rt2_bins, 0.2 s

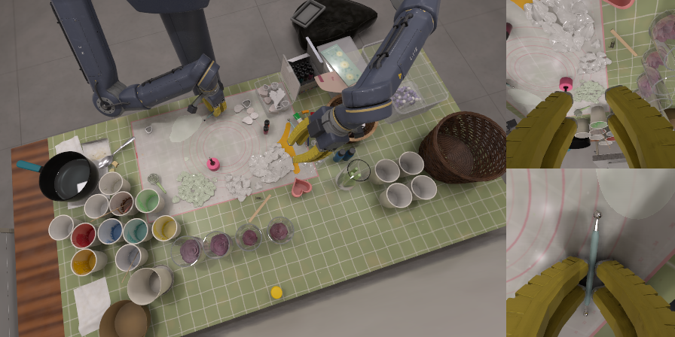R 265 81 3, 1 0 -100, -76 -65 -1, 6. L 550 340 258, 8 -47 -88, 99 16 0, 31. Camera 795 225 931, -29 -1 -96, 5 100 -3

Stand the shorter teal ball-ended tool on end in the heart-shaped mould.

0 116 124 128 128 128 128 239 128 128 128 128 128 128 185
